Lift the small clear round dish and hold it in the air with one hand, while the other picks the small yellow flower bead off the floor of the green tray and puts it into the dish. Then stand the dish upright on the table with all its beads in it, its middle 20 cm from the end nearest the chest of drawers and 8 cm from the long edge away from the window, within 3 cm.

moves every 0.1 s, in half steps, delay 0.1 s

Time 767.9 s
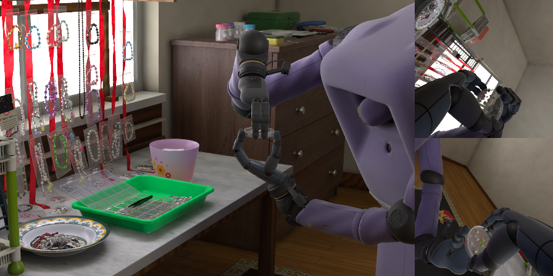C514 R531585622500600498494498400060t517502606i526578607m507578607e532585707 L532590623500400500600500494060t517497606i526422607m507422607e605620573

hold
hold
hold
hold
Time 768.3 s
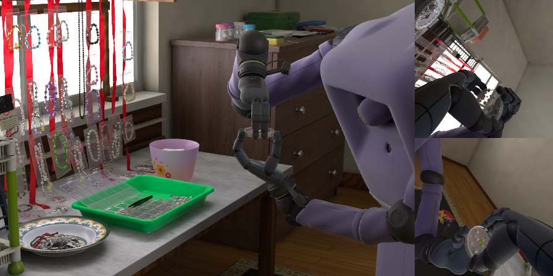C514 R531585622500600498494498400060t517502606i526578607m507578607e532585707 L532590623500400500600500494060t517497606i526422607m507422607e605620573

hold
hold
hold
Li500507500
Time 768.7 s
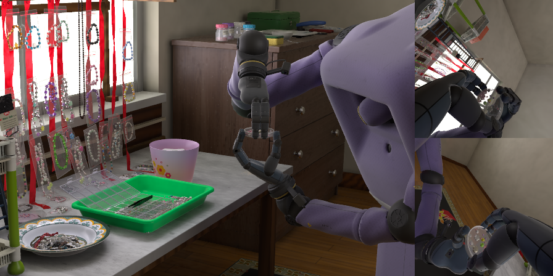C514 R531585622500600498494498400060t517502606i526578607m507578607e532585707 L532590623500400500600500494060t517497606i526422607m507422607e605620573

Lt500495500i500503500m500502500
Lt500501500i500499500m500499500
Lt500502500i500498500m500498500
Lt500504500i500496500m500496500
